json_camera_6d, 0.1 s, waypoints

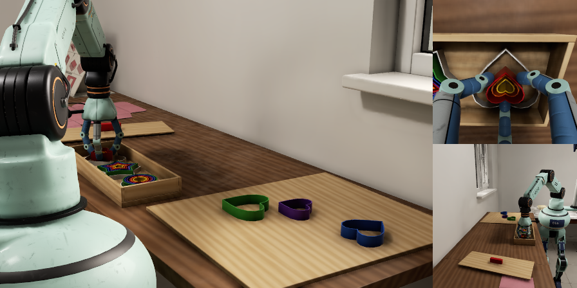R -307 21 1617, -1 97 24, -2 -24 97, 38, tips 0 -26 147, 24 14 146, -24 14 147. Base. Camera 1325, 0 -97 -26
{"arm": {"position": [-0.307, 0.021, 1.617], "rotation": [-1.000, -0.005, -0.021, -0.019, -0.245, 0.969], "gripper": 0.038, "thumb": [0.000, -0.026, 0.147], "index": [0.024, 0.014, 0.146], "middle": [-0.024, 0.014, 0.147]}, "base": [0.000, 0.000, 0.000]}

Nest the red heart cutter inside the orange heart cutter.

{"arm": {"position": [-0.308, 0.022, 1.617], "rotation": [-0.999, -0.006, -0.034, -0.031, -0.253, 0.967], "gripper": 0.048, "thumb": [0.000, -0.032, 0.146], "index": [0.028, 0.016, 0.146], "middle": [-0.028, 0.016, 0.147]}, "base": [0.000, 0.000, 0.001]}
